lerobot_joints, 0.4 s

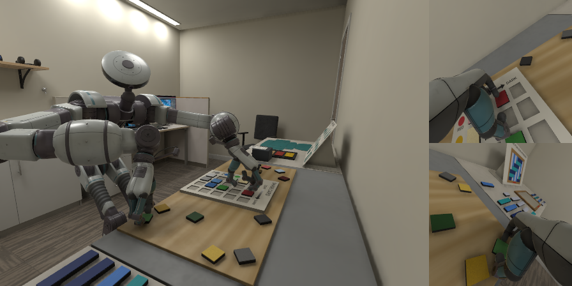R joints 114 59 -82 113 -131 103 -73, 738 -353 13, -1 0 -100, 53 -85 0, 19, tips 24 31 133, 26 85 135, 9 54 87. L joints 119 22 -82 83 52 -82 70, 902 -11 38, -7 -1 -100, -99 -15 7, 27, tips 24 -25 134, 25 -91 136, 9 -54 86. Torso joints 284. Base. Camera 1230 -721 368, -54 82 -19, 83 55 3
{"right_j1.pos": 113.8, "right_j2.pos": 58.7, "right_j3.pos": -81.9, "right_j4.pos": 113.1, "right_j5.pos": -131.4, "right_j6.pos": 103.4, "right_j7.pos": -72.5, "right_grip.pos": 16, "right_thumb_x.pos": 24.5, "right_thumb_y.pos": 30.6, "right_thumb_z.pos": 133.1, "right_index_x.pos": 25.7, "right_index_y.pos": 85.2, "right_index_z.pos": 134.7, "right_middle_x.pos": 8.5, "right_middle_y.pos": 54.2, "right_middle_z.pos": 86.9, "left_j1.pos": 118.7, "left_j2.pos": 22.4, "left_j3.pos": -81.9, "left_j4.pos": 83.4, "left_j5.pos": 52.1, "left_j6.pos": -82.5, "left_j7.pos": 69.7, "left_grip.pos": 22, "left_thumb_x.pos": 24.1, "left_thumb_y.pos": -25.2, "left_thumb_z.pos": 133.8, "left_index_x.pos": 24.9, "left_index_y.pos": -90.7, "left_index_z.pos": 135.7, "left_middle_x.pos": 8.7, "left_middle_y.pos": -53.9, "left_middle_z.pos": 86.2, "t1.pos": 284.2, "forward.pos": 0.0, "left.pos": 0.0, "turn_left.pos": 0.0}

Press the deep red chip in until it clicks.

{"right_j1.pos": 114.1, "right_j2.pos": 58.6, "right_j3.pos": -81.7, "right_j4.pos": 112.9, "right_j5.pos": -131.1, "right_j6.pos": 103.6, "right_j7.pos": -72.9, "right_grip.pos": 3, "right_thumb_x.pos": 25.1, "right_thumb_y.pos": 35.7, "right_thumb_z.pos": 131.8, "right_index_x.pos": 25.8, "right_index_y.pos": 80.1, "right_index_z.pos": 133.7, "right_middle_x.pos": 8.5, "right_middle_y.pos": 54.1, "right_middle_z.pos": 80.3, "left_j1.pos": 117.2, "left_j2.pos": 22.3, "left_j3.pos": -83.1, "left_j4.pos": 82.8, "left_j5.pos": 51.6, "left_j6.pos": -80.9, "left_j7.pos": 70.2, "left_grip.pos": 23, "left_thumb_x.pos": 24.2, "left_thumb_y.pos": -24.7, "left_thumb_z.pos": 133.8, "left_index_x.pos": 25.0, "left_index_y.pos": -90.3, "left_index_z.pos": 134.7, "left_middle_x.pos": 8.7, "left_middle_y.pos": -54.5, "left_middle_z.pos": 92.1, "t1.pos": 283.5, "forward.pos": -0.1, "left.pos": 0.1, "turn_left.pos": 0.0}
